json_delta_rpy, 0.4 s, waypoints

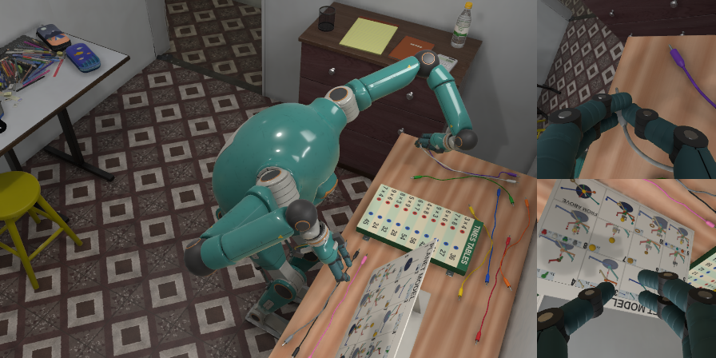R 368 -398 1080, 46 21 -86, -49 87 -5, 22, tips 0 -20 145, 12 19 147, -12 19 147. L 369 415 856, -60 41 -68, 80 27 -54, 0, tips 0 4 143, 12 -3 145, -12 -14 147. Base. Camera 562 -1157 2193, -33 61 -72, 88 48 0

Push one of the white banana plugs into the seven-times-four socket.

{"right": {"position": {"x": 0.1, "y": 0.3, "z": 0.2}, "thumb": {"thumb_x": 0.0, "thumb_y": 0.2, "thumb_z": 0.5}, "index": {"index_x": 0.0, "index_y": -0.3, "index_z": 0.1}, "middle": {"middle_x": 0.0, "middle_y": -0.3, "middle_z": 0.1}}, "left": {"position": {"x": -13.3, "y": -81.1, "z": 21.9}, "rotation": {"roll": -31.9, "pitch": -8.7, "yaw": -8.5}, "thumb": {"thumb_x": 0.0, "thumb_y": -17.7, "thumb_z": -10.2}, "index": {"index_x": 0.0, "index_y": 12.6, "index_z": -7.0}, "middle": {"middle_x": 0.0, "middle_y": 19.1, "middle_z": -8.9}}}
